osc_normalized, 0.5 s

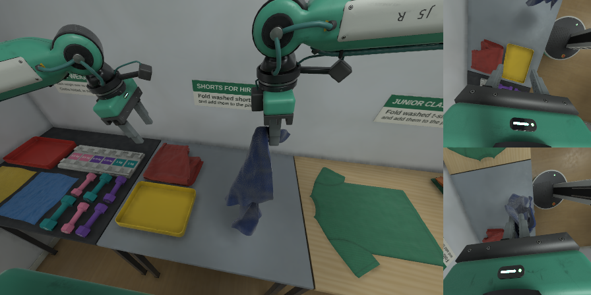R 454 -54 1386, 0 -15 -99, -100 -1 0, 8. L 490 281 1343, 16 -20 -97, -99 -5 -15, 60. Base. Head 9 43. Camera 137 14 1643, 72 11 -69, 15 -99 0

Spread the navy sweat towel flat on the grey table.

[0.135, -0.005, 0.015, 0.049, -0.028, -0.235, 0.89, 0.000, 0.000, 0.000, 0.000, 0.000, 0.000, -0.09, 0.000, 0.000, 0.000, 0.000, 0.000]
